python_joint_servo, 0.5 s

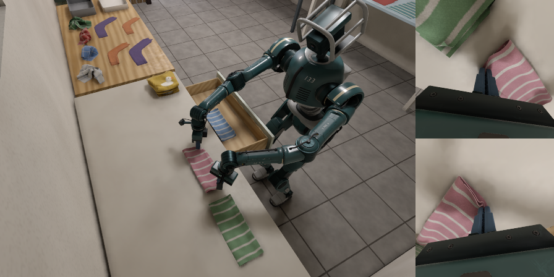R joints 76 -4 -58 29 -121 86 -120, 638 -37 875, 7 12 -99, -53 -84 -14, 2. L joints 85 23 -92 47 94 -76 -124, 637 199 875, 8 -13 -99, 53 -84 15, 3. Torso joints 368. Base. Camera 949 682 1879, -29 -57 -77, -90 44 1
right.servo_j([1.328, -0.075, -1.019, 0.500, -2.116, 1.493, -2.090])
right.gripper.move(0.002)
left.servo_j([1.476, 0.395, -1.612, 0.817, 1.646, -1.335, -2.167])
left.gripper.move(0.003)
torso.move(0.368)
base.move(0.000, 0.000, 0.000)

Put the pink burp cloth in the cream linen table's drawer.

right.servo_j([1.322, -0.014, -0.997, 0.620, -2.092, 1.515, -2.044])
left.servo_j([1.495, 0.435, -1.580, 0.869, 1.656, -1.337, -2.161])
